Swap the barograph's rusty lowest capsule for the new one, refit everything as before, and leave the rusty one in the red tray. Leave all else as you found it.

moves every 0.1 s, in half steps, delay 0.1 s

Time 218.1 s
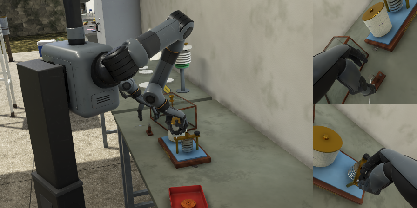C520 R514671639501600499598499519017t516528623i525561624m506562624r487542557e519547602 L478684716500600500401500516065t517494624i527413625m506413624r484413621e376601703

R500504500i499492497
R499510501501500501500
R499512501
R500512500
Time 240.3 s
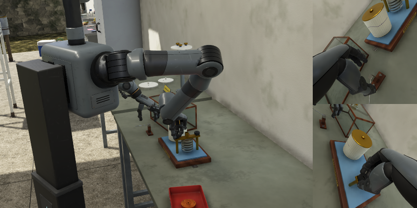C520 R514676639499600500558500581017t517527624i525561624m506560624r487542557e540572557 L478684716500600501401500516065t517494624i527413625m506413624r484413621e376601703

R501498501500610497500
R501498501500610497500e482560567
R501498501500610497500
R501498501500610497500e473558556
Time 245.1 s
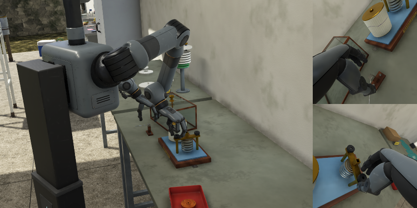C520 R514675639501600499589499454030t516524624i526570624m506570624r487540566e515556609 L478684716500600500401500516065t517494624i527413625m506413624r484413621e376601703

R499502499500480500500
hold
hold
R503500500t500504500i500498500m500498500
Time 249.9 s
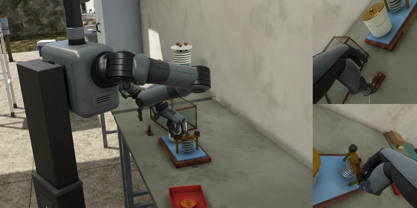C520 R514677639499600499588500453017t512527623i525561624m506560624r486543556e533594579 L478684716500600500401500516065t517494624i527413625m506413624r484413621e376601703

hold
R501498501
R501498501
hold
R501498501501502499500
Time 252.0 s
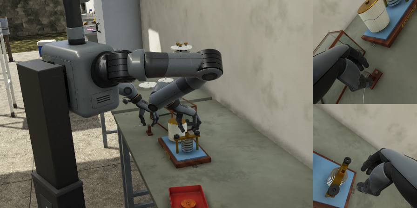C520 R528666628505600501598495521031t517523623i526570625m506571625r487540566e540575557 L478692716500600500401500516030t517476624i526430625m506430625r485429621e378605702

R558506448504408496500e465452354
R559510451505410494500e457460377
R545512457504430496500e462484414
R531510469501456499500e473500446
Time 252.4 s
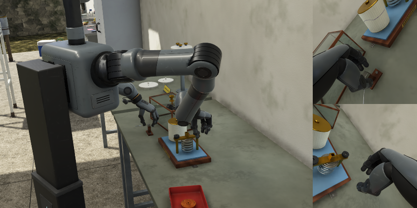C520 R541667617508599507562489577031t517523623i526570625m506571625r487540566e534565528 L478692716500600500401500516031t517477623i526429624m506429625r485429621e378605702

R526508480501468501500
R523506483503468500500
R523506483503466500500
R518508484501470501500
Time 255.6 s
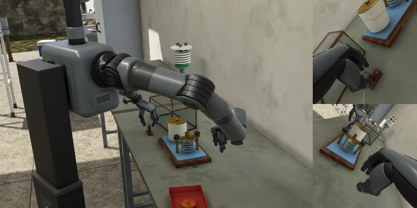C520 R558675602497599516482484597031t517523623i526570625m506571625r487540566e525584512 L479692716500600500401500516031t517477623i526429624m506429625r485429621e378605702

Re512472514
Re513474515
R500502497e512476514
Re509474514 Le500496500
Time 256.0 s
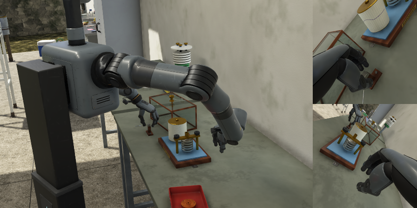C520 R558676602497599516482484597031t517523623i526570625m506571625r487540566e528578515 L478692716500600500401500516031t517477623i526429624m506429625r485429621e378605702

Re509476517 Le500496500
Re508478515
Re508476515
R490494508497502500500t500498500i500502500m500502500
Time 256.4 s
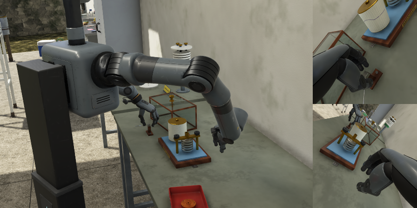C520 R558676602497599516482484597031t517523623i526570625m506571625r487540566e530573518 L478692716500600500401500516031t517477623i526429624m506429625r485429621e378605702

R473480521497506500500
R451472539496510499500m500501500
R429472560493514499500
R416476572490518499500
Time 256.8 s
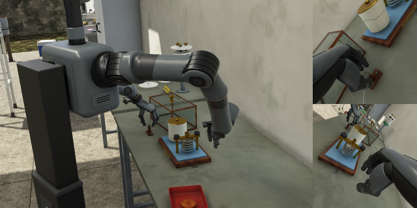C520 R550671608498599513487487598034t517521623i526572625m506572625r487540566e530569519 L479692716500600500401500516031t517477623i526429624m506429625r485429621e378605702

R413482575490520499500
R414488576490520499500
R412492576492518500500e525518553
R414496573492518500500e525530558
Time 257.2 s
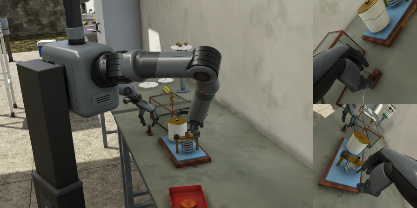C520 R531668625500600506502494600035t517521623i526572625m506572625r487540566e533567526 L478692716500600500401500516031t517477623i526429624m506429625r485429621e378605702

R417504568492518500500e526536570
R435514554494514497500e519540566
R461528534e511538548
R485534516500502500500e504532525
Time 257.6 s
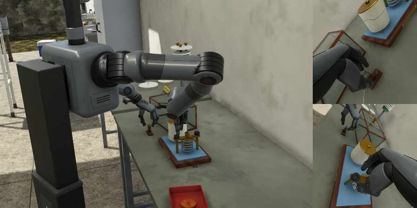C520 R515670638501600500513500599035t517521623i526572625m506572625r487540566e538574540 L478692717500600500401500516031t517477623i526429624m506429625r485429621e378605702

R497534503
R500524497
R501510499
hold
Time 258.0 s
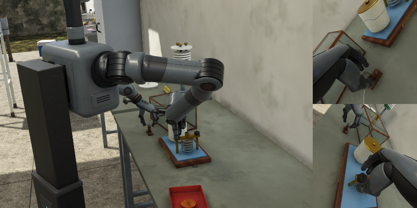C520 R514676639501600500514500599035t517521623i526572625m506572625r487540566e539580543 L479692716500600500401500516031t517477623i526429624m506429625r485429621e378605702

R499500501
hold
hold
hold
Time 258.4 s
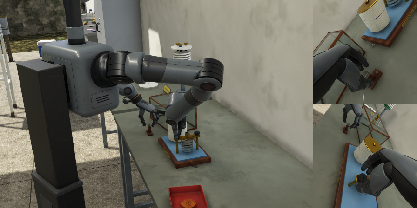C520 R514676639501600500514500599035t517521623i526572625m506572625r487540566e539581543 L478692716500600500401500516031t517477623i526429624m506429625r485429621e378605702

R499500499
R499500499
hold
hold
R500500500500502500500t500505500i499495500m500494500
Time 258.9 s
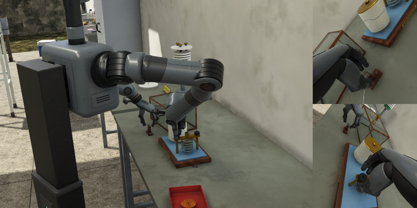C520 R514676639501600500514500599035t517521623i526572625m506572625r487540566e539581543 L478692716500600500401500516031t517477623i526429624m506429625r485429621e378605702

hold
R499500499500502500500t500505500i499495500m500494500
Rt500504500i499494500m500494500
R499500501500502500500t500504500i499494500m500494500
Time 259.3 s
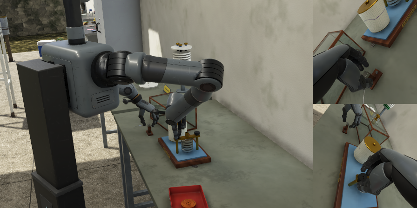C520 R514677639501600500515500599025t517525624i525568625m506566625r487540566e539581543 L478692716500600500401500516031t517477623i526429624m506429625r485429621e378605702

Rt500499500i499494500m500494500
R500500500500502500500t500503499i500498499m500498499
R500500500500504500500t501512497i500495498m500495497r500500498
R500500500500508500500t502521494i499492497m500493496r500500497
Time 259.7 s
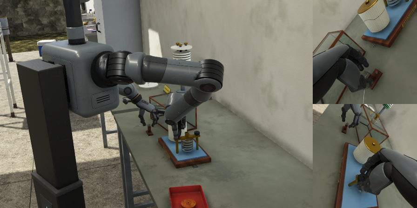C520 R514676639501600500516500599021t516525624i525563625m506562625r487540566e539581543 L478692716500600500401500516031t517477623i526429624m506429625r485429621e378605702

R500498500500512500500t503522493i499491497m500491496
R500498500500524500500i499490497r500500497
R500498500500542500500m500491496r500500497
R501498501500568500500e497540519
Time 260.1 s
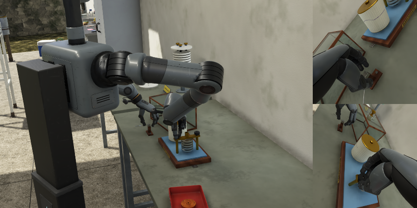C520 R514677639500600500527500596017t516528623i525563624m506561624r487540563e538583543 L478692716500600500401500516031t517477623i526429624m506429625r485429621e378605702

R503498503500588500500t504520494r500500497
R503498500501596499500e491560551
R504500498500600497500
R504500498499600499500t509521494i499492497r500501498e479564565
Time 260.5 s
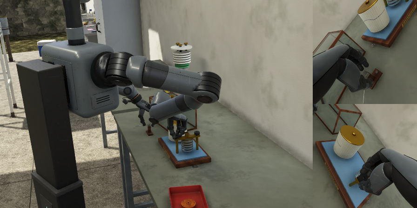C520 R514677639500600501577500564017t512528623i525561624m506562624r487541560e537594550 L478692716500600500401500516031t517477623i526429624m506429625r485429621e378605702

R501500501500598500500
R501500501499600499500
R501500501499592499500t509521494i499491497m500494498r500501499e461560554
R502500504499558499500
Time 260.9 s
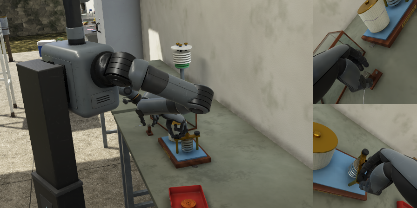C520 R514677638500600500600500494016t512528623i525562624m506559623r487541558e531609562 L478692716500600501401500516031t517477623i526429624m506429625r485429621e378605702

hold
Rt512520494i499488497m500497499r500501499
hold
Rt508516496i499491497m500497499
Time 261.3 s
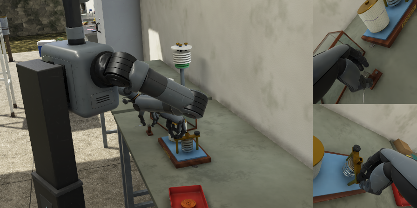C520 R513677638500600499595500469015t513529623i525563625m506558623r486542557e528613566 L478692716500600501401500516031t517477623i526429624m506429625r485429621e378605702

R505500507t500506499i500497499m500499500
R505498507t496500500i500500499m500500499r500499501
Rt497500499i500501499m500501499
Rt499499499i500502499m500502499
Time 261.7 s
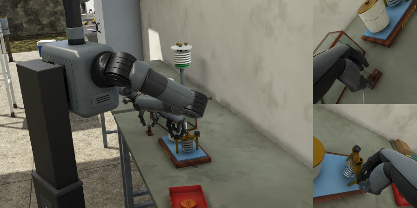C520 R514676638500600499595499469018t513527623i525564625m506559624r486543557e528613566 L478692716500600500401500516031t517477623i526429624m506429625r485429621e378605702

Rt500499499i500503500m500502500
R503494503t501496500i501506501m500507501r500500501
R504474498500496500500t503495501m500510501r500499505
R510456492500486500500t504496501m500509501r500499505
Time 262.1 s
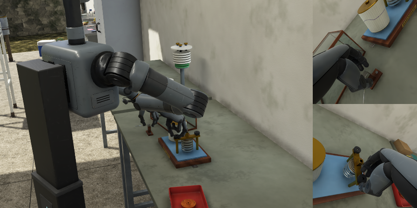C520 R514675639500600499595499469026t512524623i525568625m506565624r487542558e528613566 L478692716500600500401500516031t517477623i526429624m506429625r485429621e378605702

R533456473500456497500t503500501m500504501r500499506
R556464453500426494500t502502500i500501500m500501500r500499505e548408397
R568480440500408494500e536388365
R569494436501402493500t501501500e508388348
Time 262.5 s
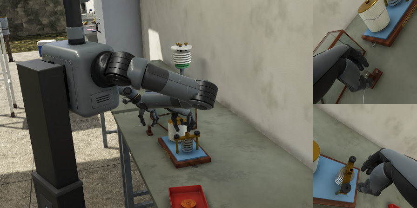C520 R523666632504600500600496509032t516522624i526570625m506571625r487540565e535601554 L478692717500600500401500516031t517477623i526429624m506429625r485429621e378605702

R564502439503406494500r500500501e479406351
R561506442503410494500e460418366
R563510446504412496500
R563514446506412497500
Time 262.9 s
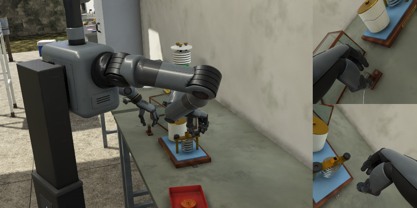C520 R538667619507600505570491571031t517523624i526571625m506571624r487540566e532580523 L478692716500600500401500516031t517477623i526429624m506429625r485429621e378605702

R563518446507412498500
R564524445506414500500
R561530442504420501500
R552532452506434503500
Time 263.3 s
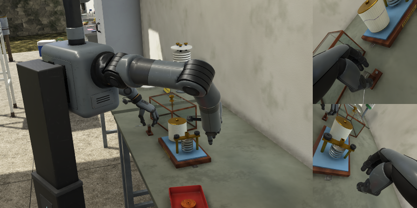C520 R551671608503599513512487598031t517523624i526571625m506571624r487540567e525573511 L478692716500600500401500516031t517477623i526429624m506429625r485429621e378605702

R539530466506450503500
R520518483503474500500
R506506497500492500500
hold
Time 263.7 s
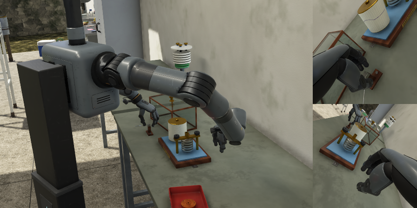C520 R558676602497599516482484597031t517523624i526571625m506571624r487540567e526582512 L479692716500600500401500516031t517477623i526429624m506429625r485429621e378605702

hold
Lt500498500i500502500m500504499r500503500
Lt500496500i500504500m500506499r500505500
Lt500496500i500504500m500505500r500506500
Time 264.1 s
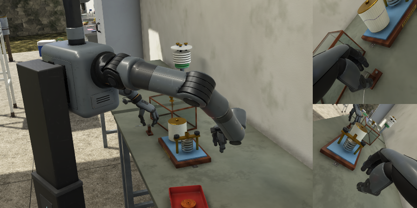C520 R558676602497599516482484597031t517523624i526571625m506571624r487540567e526582513 L478692716500600500401500516029t517476623i526430624m506431624r485431621e378605702

Lt500496500i500504500m500504500r500506500
Lt500497500i500504500m500504500r501506500
Lt500497500i500504500m500505500r501506500
Lt500497500i500504500m500505500r501506500
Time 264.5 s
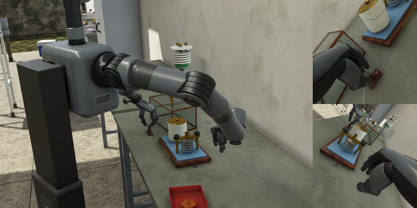C520 R558676602497599516482484597031t517523624i526571625m506571624r487540567e526582513 L478692716500600500401500516019t517472623i525436625m506437624r486438621e378605702

Lt500496500i500504500m500505500r501506500
Lt500496500i500505500m500505500r501506500
Lt500496500i500505500m500505500r501506500
Lt500501500i500505500m500500499
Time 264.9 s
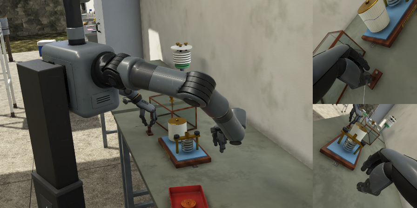C520 R558676602497599516482484597031t517523624i526571625m506571624r487540567e526582512 L479692716500600500401500516010t517468623i525441625m506442625r487446621e378605702

Li500505500m500499499
Li500505500
Lt500497500i500501500m500501500
Lt500493499i500502499m500503500
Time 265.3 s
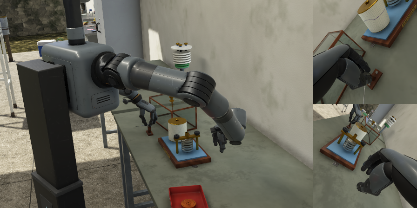C520 R558676602497599516482484597031t517523624i526571625m506571624r487540567e526582512 L478692716500600500401500516009t517469623i524446625m506441624r487449621e378605702

Lt500494499i500501499
L500498500
L500486500t500496499i500501499m500503499
L501470499t500495499i500502499m500504498r500501500
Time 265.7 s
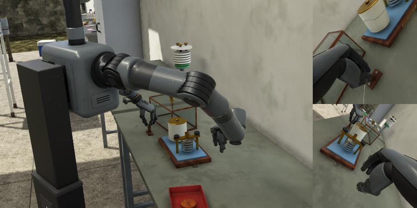C520 R558676602497599516482484597031t517523624i526571625m506571624r487540567e526582512 L478692716500600500401500516006t517466623i524446624m506442625r487449621e378605702

L507450490
L514434475500498500500
L532430448
L546436426
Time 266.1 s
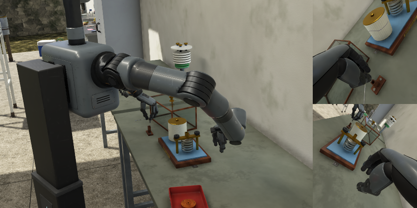C520 R558676602497599516482484597031t517523624i526571625m506571624r487540567e526582513 L481680712500600501401500515005t517466624i524447624m506442625r487450621e376601703

L555442412500498500500t501494499m500504499
R501500499 L558448410t501493498i500502500m500505498
L558456407
L559458405499498499500t500493498
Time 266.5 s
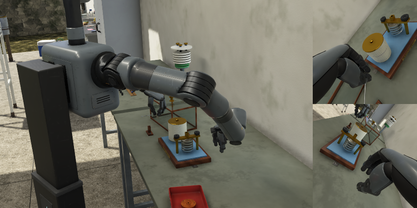C520 R558676602497599516482484597031t517523624i526571625m506571624r487540567e526582512 L493668693500600501401500514005t517466624i524447624m506442625r487450621e380603703

L559462405t500493498i500503499m500506498r500501500
L561464404500498500500
L561466404
L559470402500498500500
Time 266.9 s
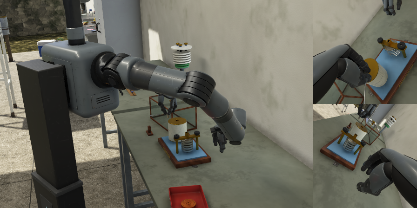C520 R558676602497599516482484597031t517523624i526571625m506571624r487540567e526582512 L507659672500600500401500512004t517466623i524447624m506442625r487450621e394611701

L559474402e587518473
L559478402e589512468
L557484411500498500500e582510464
L549494423
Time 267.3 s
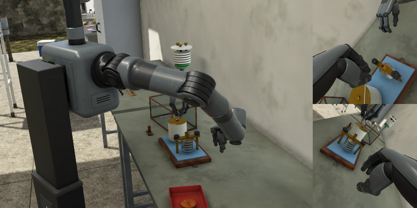C520 R558676602497599516482484597031t517523624i526571625m506571624r487540567e526582512 L520654651500600500401500511004t517466623i524447624m506442625r487451621e413615695

L527516452
L509536481
L500548497
L499546501
